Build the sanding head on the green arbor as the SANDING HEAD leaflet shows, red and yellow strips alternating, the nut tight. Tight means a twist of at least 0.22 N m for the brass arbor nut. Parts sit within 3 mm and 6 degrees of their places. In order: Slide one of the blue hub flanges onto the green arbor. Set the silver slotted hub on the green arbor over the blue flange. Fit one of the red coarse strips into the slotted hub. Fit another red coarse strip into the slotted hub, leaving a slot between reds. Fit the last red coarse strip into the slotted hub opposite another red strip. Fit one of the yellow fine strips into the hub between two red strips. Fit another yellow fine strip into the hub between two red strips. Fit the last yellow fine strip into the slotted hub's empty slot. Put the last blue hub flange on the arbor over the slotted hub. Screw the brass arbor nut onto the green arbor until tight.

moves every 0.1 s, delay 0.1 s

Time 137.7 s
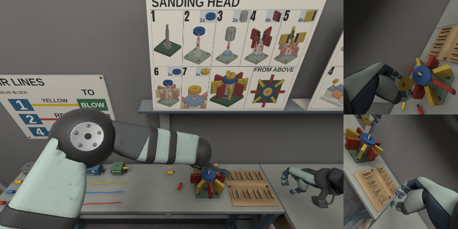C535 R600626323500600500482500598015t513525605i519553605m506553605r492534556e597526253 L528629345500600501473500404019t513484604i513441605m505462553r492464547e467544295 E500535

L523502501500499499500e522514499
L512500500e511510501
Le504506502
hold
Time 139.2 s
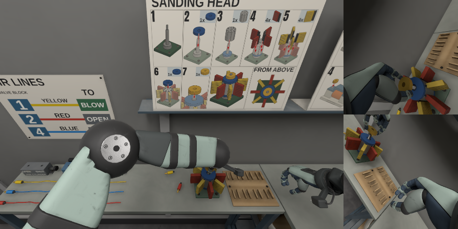C535 R600626323500600500482500598015t513525605i519553605m506553605r492534556e597526253 L537630346500600500474500403019t513484604i513441605m505462553r492464547e476549295 E500535

L499505499
L499504499e501508504
L499504499e498509506
L499505499e498509505
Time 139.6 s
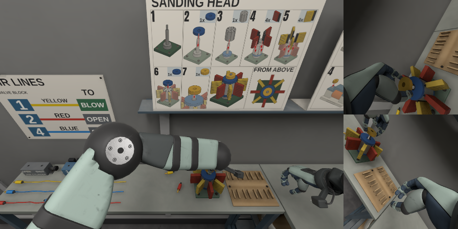C535 R600626323500600500482500598015t513525605i519553605m506553605r492534556e597526253 L537632346499600501475501403019t513484604i513441605m505462553r492464547e476551295 E500535

L499504499
L499504499
L499504499
L499504499
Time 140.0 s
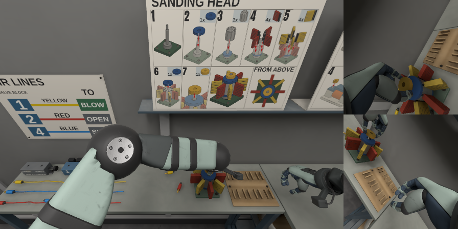C535 R600626323500600500482500598015t513525605i519553605m506553605r492534556e597526253 L537634346499600501475501403019t513484604i513441605m505462553r492464547e476553297 E500535

L499502499
hold
L498500499
hold
Lt501489498i501511497
Lt500496499i500504499
L499500497t500501500i500499500
L504501486e501506502
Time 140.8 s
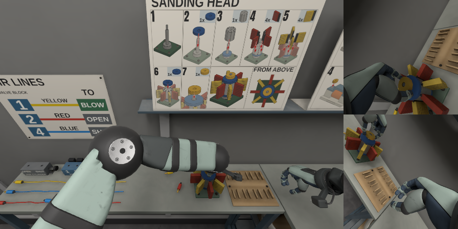C535 R600626323500600500482500598015t513525605i519553605m506553605r492534556e597526253 L537636346499600501475501403020t513484604i512441605m505462553r492464547e476554297 E500535

L509501474499500499500t500501500e503506501
L505501469t500502500i501503500e502501500
L497501471t500504500i501507499
R499498497500500500500 L487501478t500506500i500505499m500501503r500501502
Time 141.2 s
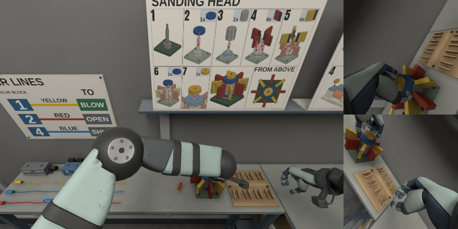C536 R600626323500600500482500598015t513525605i519553605m506553605r492534556e597526252 L540636338501600501475501403027t513485604i513428606m505462553r492464547e476555297 E500535

L482499487t500509500i499497499m500500505r500501504
L481499495t500510500i499490500m500500505r500501504
L482500503t500508500i499488500m500500505r500501505
L485500511t500504500i498487499m500500504r500501505
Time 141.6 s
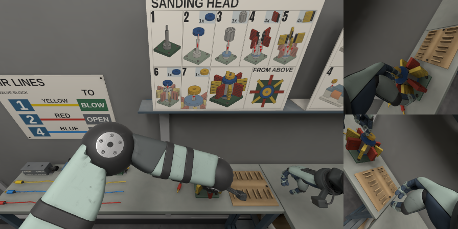C535 R600626323500600500482500598015t513525605i519553605m506553605r492534556e597526254 L534636332500600500474500403034t513494604i514433605m505463557r492465550e472552298 E500535

L489500517i498486499m500501504
L497500520i498484498
L507500519i499483498r500500501
L515500511i501488498
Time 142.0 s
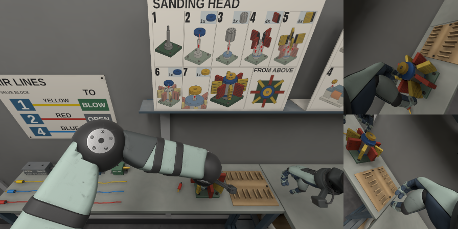C535 R600626324500600500482500598015t513525605i519553605m506553605r492534556e598526254 L530636338500600500475500403041t513498604i511426606m505464562r492466555e469553300 E500535

L517499502i502494499
L515498494i502505501
L512499489i501508501
L506499486
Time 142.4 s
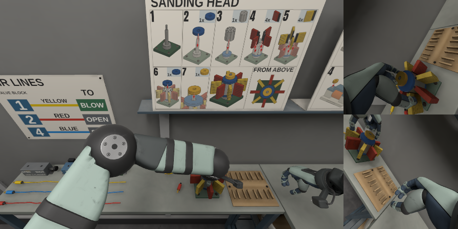C535 R600626323500600500482500598015t513525605i519553605m506553605r492534556e597526253 L536637340500600500475500403046t513498604i512416604m505464562r492466555e474554298 E500535

L500500482i501509501
L493500482i500511502
L486499485i499513502
L479499494i498512502
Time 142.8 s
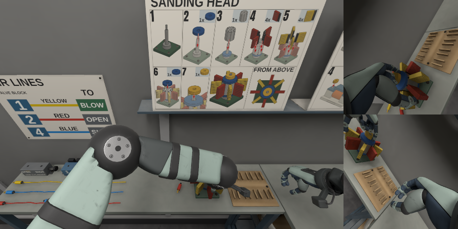C535 R600626323500600500482500598015t513525605i519553605m506553605r492534556e596526253 L538637334501600500474500403045t513498604i515417604m505464562r492466555e475553297 E500535

L477500503500499501500i497509501
L481500512i497502500
L488500517i497497499
L497500518i497493499
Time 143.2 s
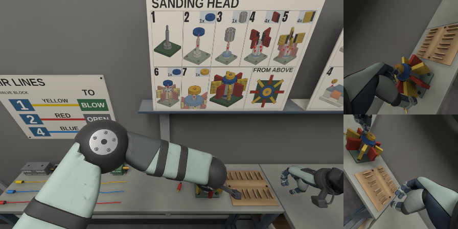C535 R600626323500600500482500598015t513525605i519553605m506553605r492534556e597526254 L532636334500600500474500403036t513498604i514434606m505464562r492466555e470552299 E500535

L506500516i497488499
L514500511i499485499e510511501
L519500505i500486499e513510499
L520500495i501492499
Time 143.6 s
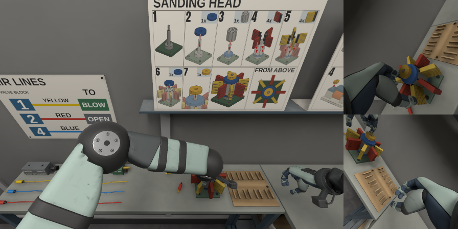C535 R601626323500600500482500598015t513525605i519553605m506553605r492534556e598526253 L532636340499600500476500403040t513498604i510426605m505464562r492466555e472554299 E500535

L515499488i502498500
L507498483i502501501
L499499482i502505502
L492500483i502509502
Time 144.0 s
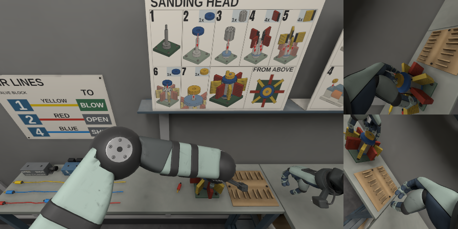C535 R600626323500600500482500598015t513525605i519553605m506553605r492534556e597526253 L538636337499600500475500403047t513498604i512414603m505464562r492466555e475555297 E500535

R498499499 L485500487i500512502
L480500494i499513502
L477500503i496512501
L479500512
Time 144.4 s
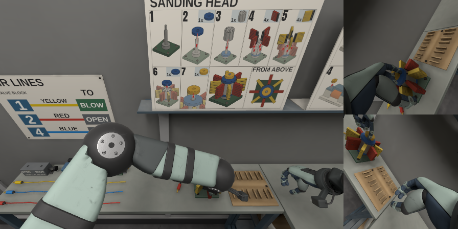C535 R600626323500600500482500598015t513525605i519553605m506553605r492534556e596526253 L535636332500600500473500404042t513498604i518422606m505464562r492466555e472552298 E500535

L486500518i496499500
L496500519i496493500
L506500518i496489499
L514500512i498486499
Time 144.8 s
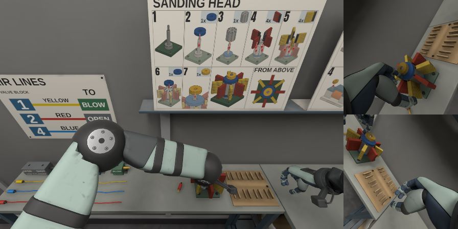C535 R600626323500600500482500598015t513525605i519553605m506553605r492534556e598526254 L530636338500600500475500403035t513498604i512436606m505464562r492466555e470553300 E500535

L519500505i499486499
L520499494i501492499
L515499487
L506499484i502502500
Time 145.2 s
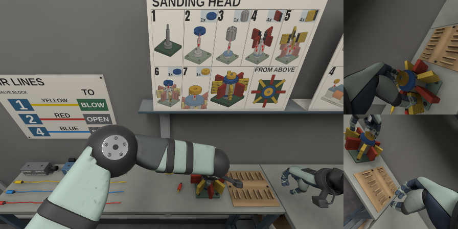C535 R600626323500600500482500598015t513525605i519553605m506553605r492534556e597526253 L536637340499600500475500403044t513498604i510418604m505464562r492466555e475555298 E500535

L499500482i502505501
L492500483i502509502
L485499487i500512502
L480499495i498514502e485499506
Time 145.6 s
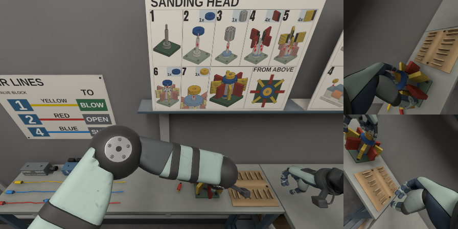C535 R600626323500600500482500598015t513525605i519553605m506553605r492534556e597526253 L538637334500600500474500403047t513498604i514413603m505464562r492466555e475553297 E500535

L477500503i496512501
L479501512i495507500
L487500518i496499500
L496500519i496494500
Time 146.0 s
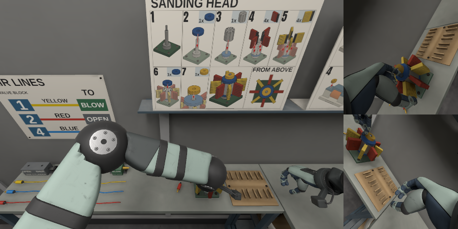C535 R600626323500600500482500598015t513525605i519553605m506553605r492534556e596526254 L532637333500600500474500404038t513498604i515432606m505464562r492466555e469553300 E500535

L505500517i497489500
L514500511i499486500
L519500505i500487499
L522500496i501493499
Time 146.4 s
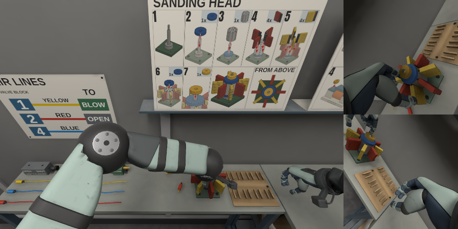C535 R600626323500600500482500598015t513525605i519553605m506553605r492534556e598526254 L531637340499600500475500403038t513498604i511431606m505464562r492466555e471554300 E500535

L520499490i502498500
L511499483i503501500
L500499479i502503500
L490499480i501504500
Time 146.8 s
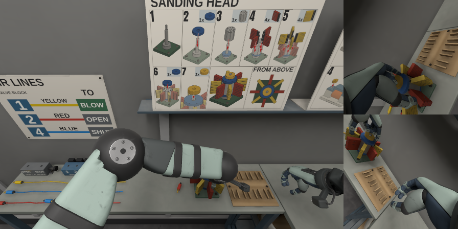C535 R600626323500600500482500598015t513525605i519553605m506553605r492534556e597526253 L539637337499600500475500403044t513498604i512419605m505464562r492466555e477555297 E500535

L482499485i500505501
L477500494i499504501
L475500503i498504501
L478500514
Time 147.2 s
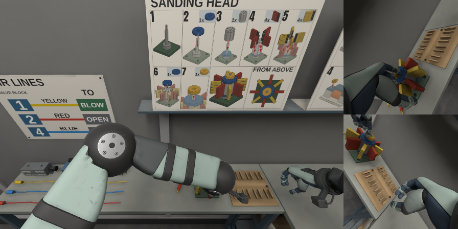C535 R600626323500600500482500598015t513525605i519553605m506553605r492534556e597526253 L536637331500600500474500403042t513498604i515423605m505464562r492466555e472552298 E500535

L486499521i497498499
L498500523i498497499
L509499522i499494499
L517499519i500497500
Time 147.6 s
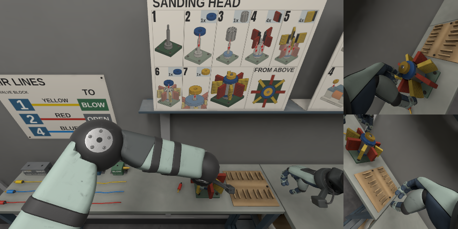C535 R600626323500600500482500598015t513525605i519553605m506553605r492534556e598526253 L530637338500600500475500403040t513498604i512426605m505464562r492466555e469553300 E500535

L521499516i501499500
L515499510e514512499
hold
hold
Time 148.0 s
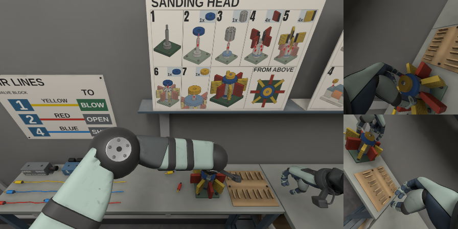C535 R600626323500600500482500598015t513525605i519553605m506553605r492534556e597526253 L536637345499600500475500403042t513498604i512423605m505464562r492466555e474557299 E500535

hold
L507499487
L514499476
L509499471
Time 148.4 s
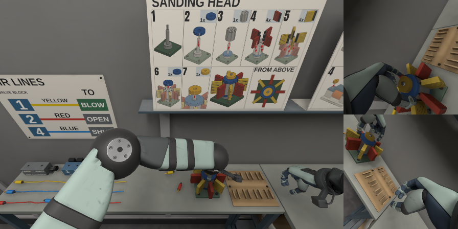C535 R600626323500600500482500598015t513525605i519553605m506553605r492534556e597526253 L538637344500600500475500403042t513498604i513424605m505464562r492466555e476557299 E500535

L497499473
L487500478
L481499484500500499500
L476500493
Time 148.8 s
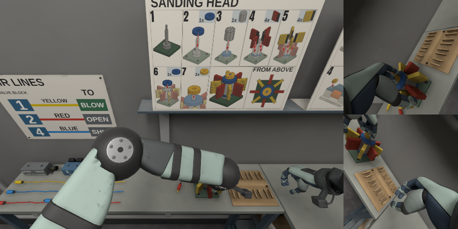C535 R600626323500600500482500598015t513525605i519553605m506553605r492534556e596526253 L539637334500600500475500403042t513498604i513423605m505464562r492466555e475554298 E500535

L474500503
L479500514
L486499521i498497500
L497500523i498495499
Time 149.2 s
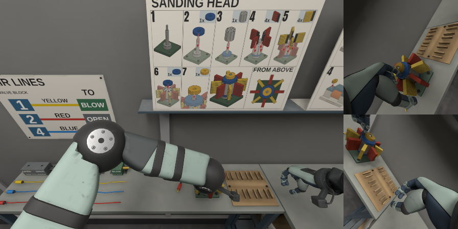C535 R600626323500600500482500598015t513525605i519553605m506553605r492534556e597526254 L530637333501600500474500403040t513498604i514428606m505464562r492466555e468552300 E500535

L508500523i499494499
L518500520i500498500
L522498517
L515498510
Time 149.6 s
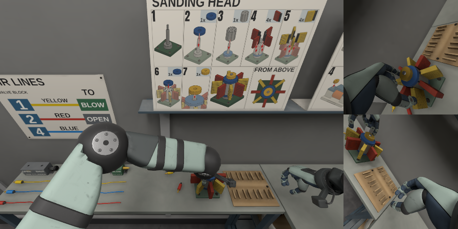C535 R600626323500600500482500598015t513525605i519553605m506553605r492534556e597526253 L533637342500600500475500403042t513498604i512423605m505464562r492466555e471555300 E500535

hold
hold
hold
L499500499t500497500i501501500
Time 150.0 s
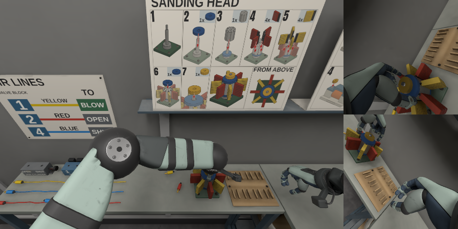C535 R600626323500600500482500598015t513525605i519553605m506553605r492534556e597526253 L537637345500600500475500403042t513498604i512423605m505464562r492466555e474557299 E500535

L499500499t500494500i501505500
Lt500491500i501508500
Lt500489500i500510500
Lt500489500i500510500
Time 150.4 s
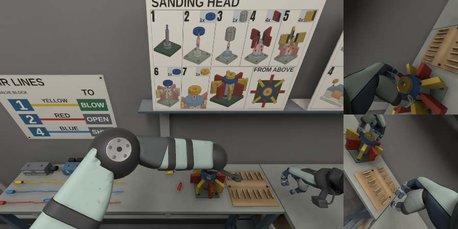C535 R600626323500600500482500598015t513525605i519553605m506553605r492534556e597526253 L537637345500600500475500403037t513494604i513426605m505464562r492466555e474557299 E500535

L499499499500501500500t500490500i500511500
L499499499500506500500t500492500i500511500
L499499499500511500500t500504500i500505500
L499499499501515500500t500491498i501512497m500500499r500500499e485501506
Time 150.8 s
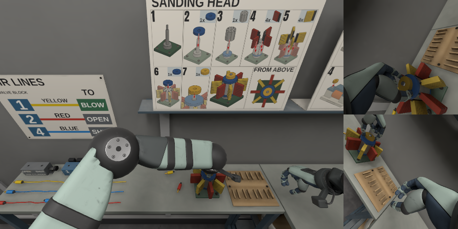C535 R600626323500600500482500598015t513525605i519553605m506553605r492534556e597526253 L537637345500600500471500404019t513483605i513439606m505464562r492466555e473557300 E500535

L499499499501517500500t501476493i503523492m500500498r500500498
L499499499500518500500t503466487i506532486m500500497r500500497
L499499499500518500500i506531486m500500497
L499498499500518500500t502465486i506533485m500500497r500500498
